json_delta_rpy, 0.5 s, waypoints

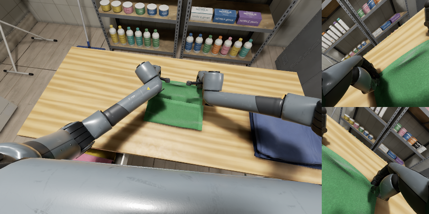R 610 -155 818, 3 1 -100, 100 -7 3, 0, tips 18 42 121, 25 59 125, 6 57 124, -13 53 121. L 626 73 818, 3 -1 -100, -100 7 -3, 0, tips 18 -43 121, 25 -59 125, 6 -59 124, -13 -53 121. Base. Head 5 62. Camera 113 5 1483, 47 4 -88, 9 -100 0

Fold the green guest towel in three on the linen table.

{"right": {"position": {"x": -16.7, "y": -1.1, "z": 27.3}, "rotation": {"roll": -0.3, "pitch": -1.0, "yaw": 2.1}, "thumb": {"thumb_x": 2.8, "thumb_y": 22.0, "thumb_z": -11.0}, "index": {"index_x": -2.0, "index_y": -19.1, "index_z": -7.9}, "middle": {"middle_x": 0.0, "middle_y": -6.9, "middle_z": -3.2}, "ring": {"ring_x": 0.1, "ring_y": -1.6, "ring_z": 0.0}}, "left": {"position": {"x": -16.6, "y": 3.5, "z": 23.9}, "rotation": {"roll": 0.7, "pitch": -0.4, "yaw": -2.2}, "thumb": {"thumb_x": 2.0, "thumb_y": -20.4, "thumb_z": -9.9}, "index": {"index_x": -1.0, "index_y": 18.0, "index_z": -7.0}, "middle": {"middle_x": 0.0, "middle_y": 9.3, "middle_z": -4.1}, "ring": {"ring_x": -0.1, "ring_y": -0.2, "ring_z": 0.0}}, "base": {"forward": 0.1, "left": 0.0, "turn_left": 0.0}, "head": {"pan": -0.1, "tilt": -0.1}}
